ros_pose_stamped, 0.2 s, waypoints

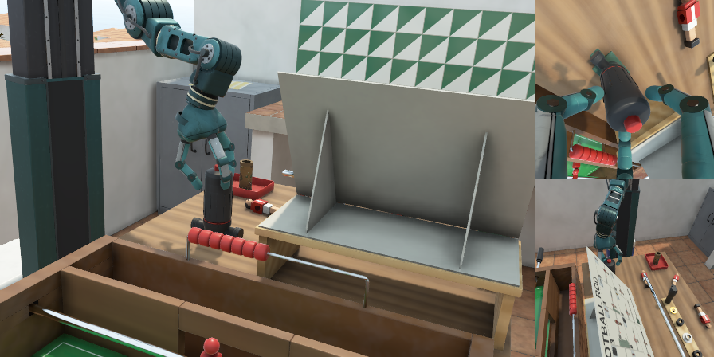R 589 -79 135, 25 17 -95, 78 55 30, 64, tips 0 -40 152, 35 20 153, -35 20 153. Camera 1301 -855 480, -57 76 -31, 79 62 6
pose: {position: {x: 0.5889, y: -0.0785, z: 0.1352}, orientation: {x: 0.453, y: 0.878, z: 0.134, w: 0.070}}
gripper: {position: 0.0637}
thumb: {thumb_x: 0.0000, thumb_y: -0.0402, thumb_z: 0.1523}
index: {index_x: 0.0349, index_y: 0.0201, index_z: 0.1526}
middle: {middle_x: -0.0346, middle_y: 0.0200, middle_z: 0.1525}

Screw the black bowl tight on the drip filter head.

pose: {position: {x: 0.5891, y: -0.0774, z: 0.1357}, orientation: {x: 0.206, y: 0.967, z: 0.148, w: 0.032}}
gripper: {position: 0.0642}
thumb: {thumb_x: 0.0000, thumb_y: -0.0400, thumb_z: 0.1520}
index: {index_x: 0.0346, index_y: 0.0204, index_z: 0.1526}
middle: {middle_x: -0.0353, middle_y: 0.0211, middle_z: 0.1525}
